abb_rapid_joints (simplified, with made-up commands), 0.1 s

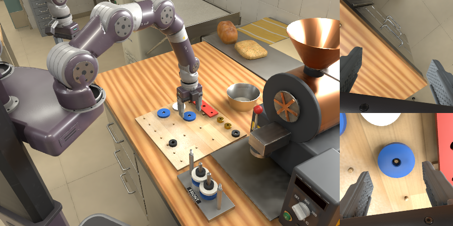R joints 20 64 22 73 -1 23 107, 471 -335 55, -2 0 -100, 81 -58 -1, 72. L joints -18 5 22 122 0 31 18, 336 100 315, 0 0 -100, 0 100 0, 94. Torso joints 931. Base. Camera -425 -744 847, 68 38 -63, 44 -89 -7
T_ROB_R: MoveAbsJ [19.5,63.7,21.7,72.6,-0.7,22.7,106.5], v10, fine, tool0;
T_ROB_R: g_MoveTo 72.1;
T_ROB_L: MoveAbsJ [-17.9,4.9,22.3,121.6,-0.1,31.2,17.9], v10, fine, tool0;
T_ROB_L: g_MoveTo 94.0;
Set_torso [931.2];
Set_base [0.0,0.0,0.0];

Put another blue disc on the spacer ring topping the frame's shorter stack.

T_ROB_R: MoveAbsJ [19.0,64.4,21.5,71.8,0.1,22.5,106.3], v80, fine, tool0;
T_ROB_L: MoveAbsJ [-17.9,4.9,22.3,121.6,0.0,31.2,17.9], v10, fine, tool0;
